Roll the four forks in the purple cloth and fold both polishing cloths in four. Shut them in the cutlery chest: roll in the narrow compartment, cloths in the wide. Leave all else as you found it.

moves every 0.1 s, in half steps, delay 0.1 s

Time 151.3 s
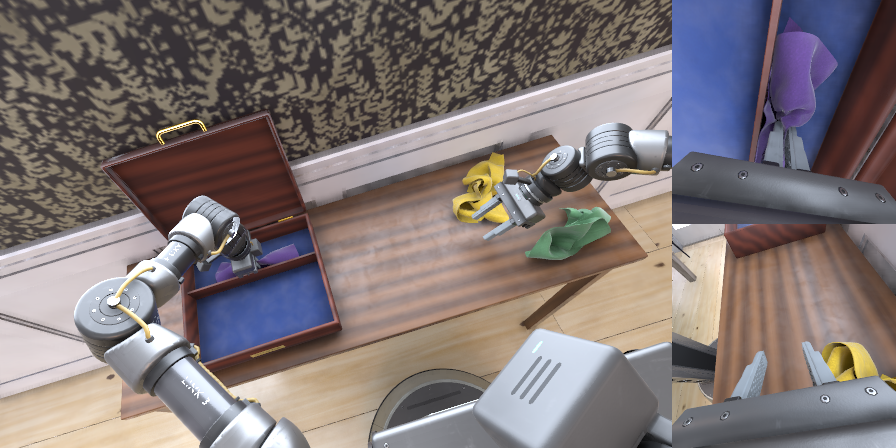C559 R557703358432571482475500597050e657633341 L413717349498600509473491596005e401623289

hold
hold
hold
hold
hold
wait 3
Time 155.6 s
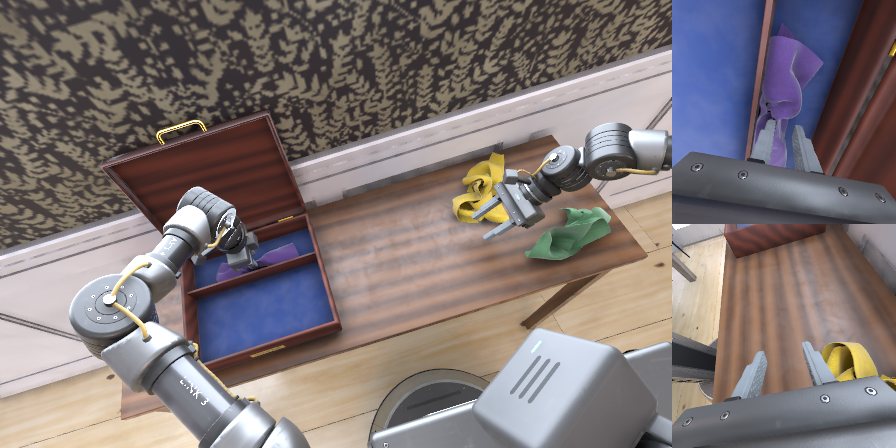C559 R557703358432571482475500597050e657633341 L413708351498600509473491596025e402618288

L523450502500500500503
L544452506
L559454506500500500504
L573454509
L580456509e536466526
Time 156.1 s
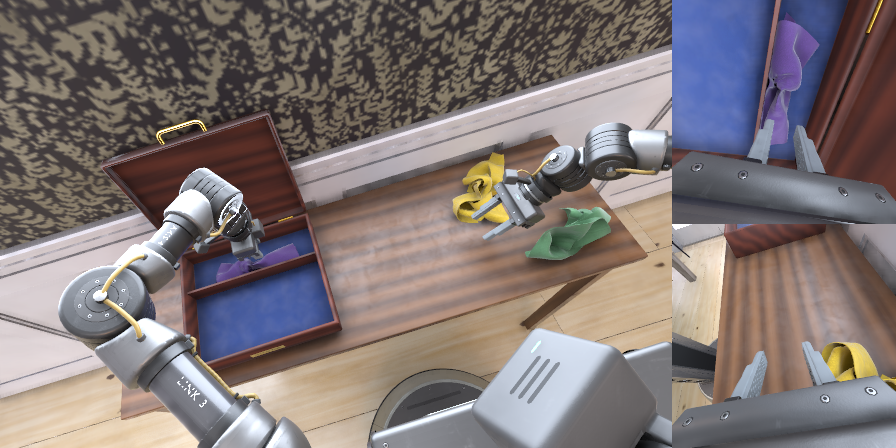C559 R557703358432571482475500597050e657633341 L424696352498600510473490596029e406611291

L582460510e543460527
L576462508e546454524
L565468507e541462520
L551474505
L530486503
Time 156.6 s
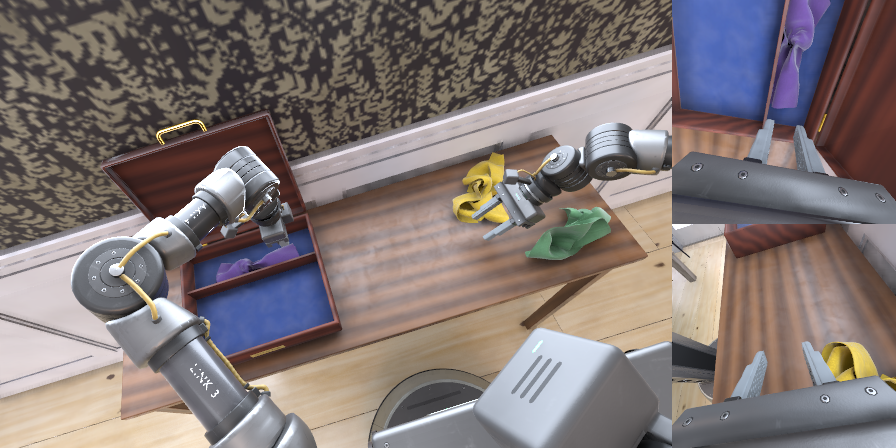C559 R557703358432571482475500597050e657633341 L442687355497600509473490596029e416602296

hold
hold
hold
hold
L483506498498500499504
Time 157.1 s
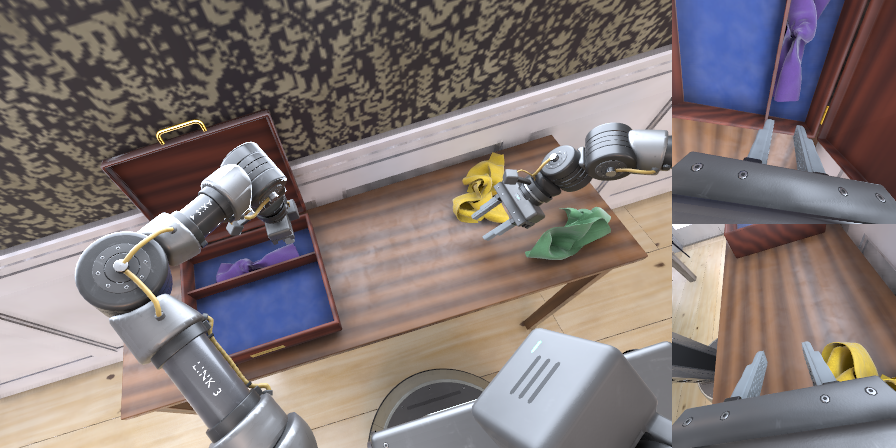C559 R557703358432571482475500597050e657633341 L443686355498600509473490596029e416602297

L461514497498500499509
L444522496496500498500
L439524493496500498512
L438524495496500500500
L438526495
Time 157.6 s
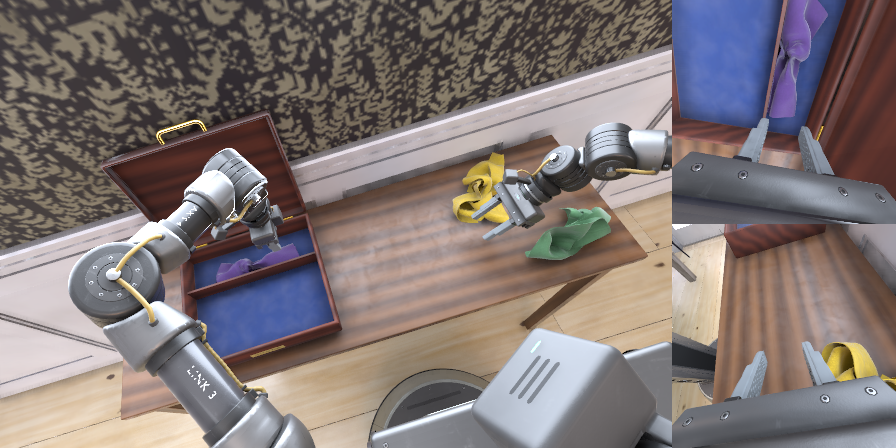C559 R557703358432571482475500597050e657633341 L431691354499600506473494596042e411605294

L442528497496500500500
L444530496496500498500
L451532496495500497500e493516501
L458536495494500499500
L462540495492500498500
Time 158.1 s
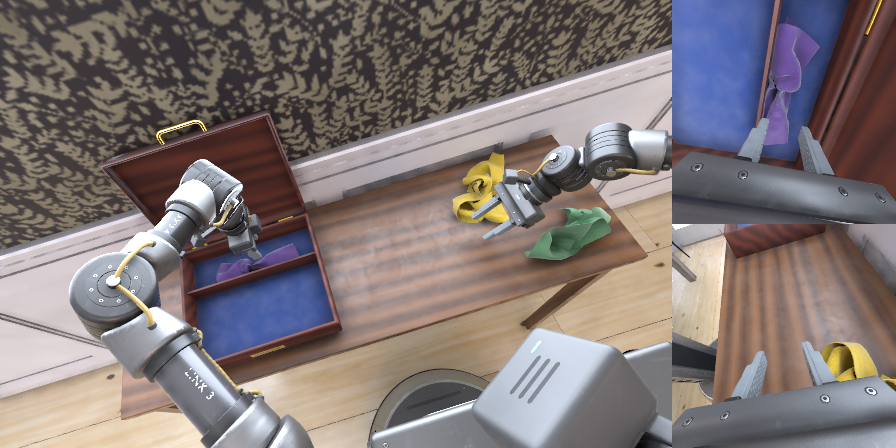C559 R557702358432571482475500597050e657633341 L418699353500600502473498596042e408610293

L464542496492500498500
L470538499492500498500
L476530500494500499500
L487518498496500500500
hold
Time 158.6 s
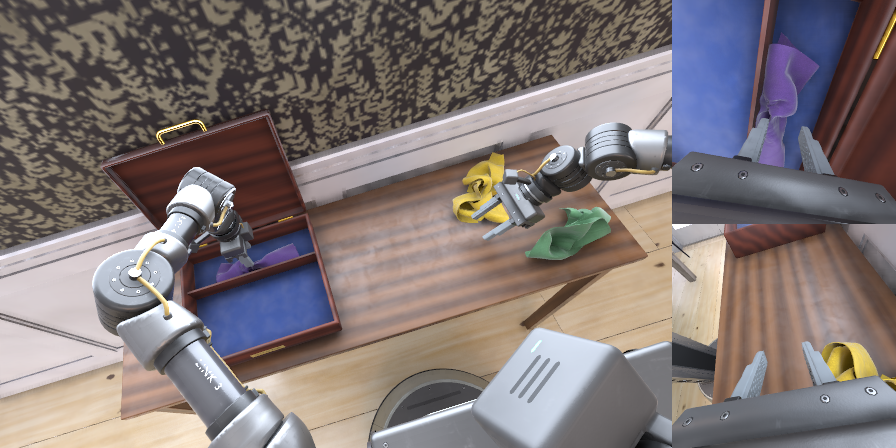C559 R557703358432571482475500597050e657633341 L411708352502600496473505596042e410616297

hold
hold
hold
L504512500496500498500
L510522498494500499500
L511532496492500498500
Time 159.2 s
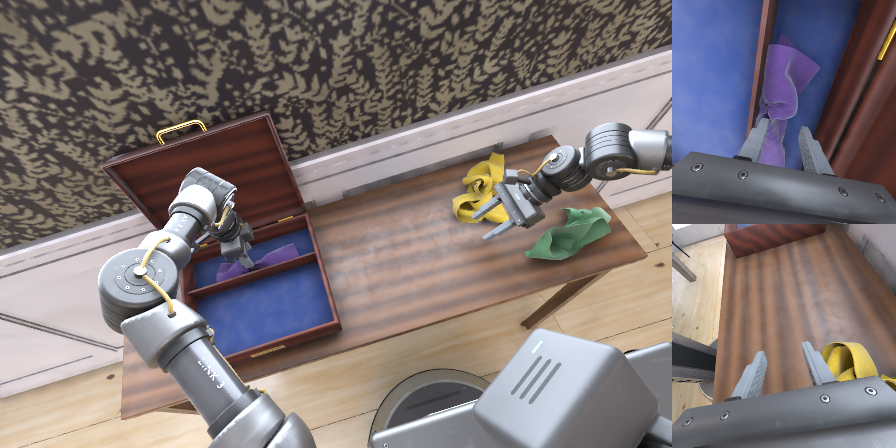C559 R557703358432571482475500597050e657633341 L412710352502600493473507596042e411618299

L510530498494500499500
L506528496
L504524497
L499522497
L501520498
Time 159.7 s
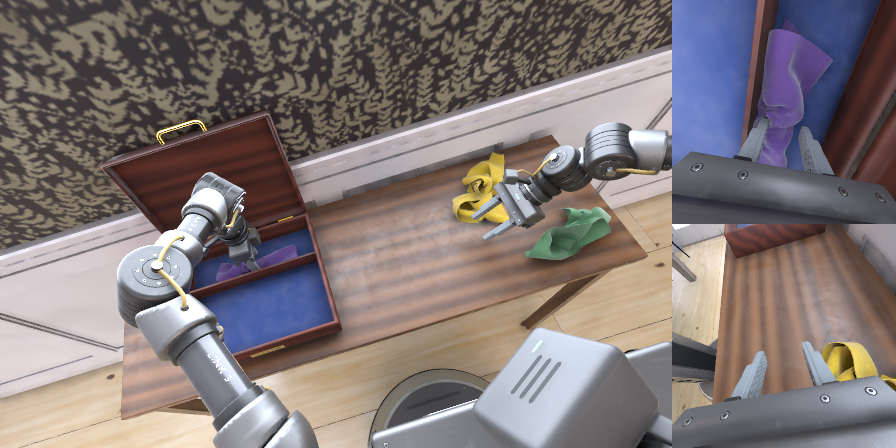C559 R557703358432571482475500597050e657633341 L413717351502600491473510596042e412622301

L500516500
L500512500
L500506500
hold
hold
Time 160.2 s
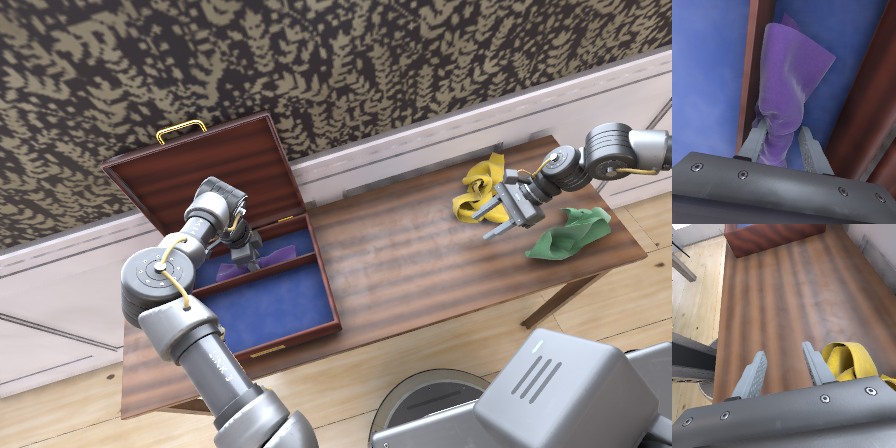C559 R557703358432571482475500597050e657633341 L413719351502600491473509596042e412624301

hold
hold
L500502500498500499492
hold
hold
hold
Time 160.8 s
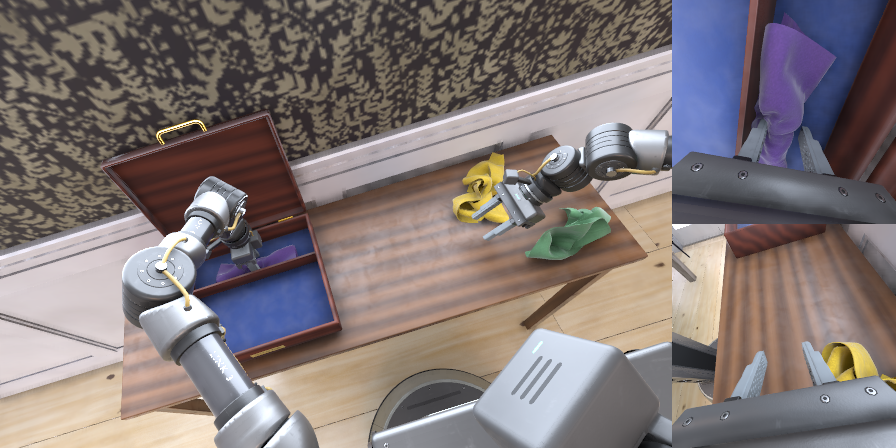C559 R557703358432571482475500597050e657633341 L413719351502599490473510596034e412624301

hold
hold
L500502500500500500493
hold
hold
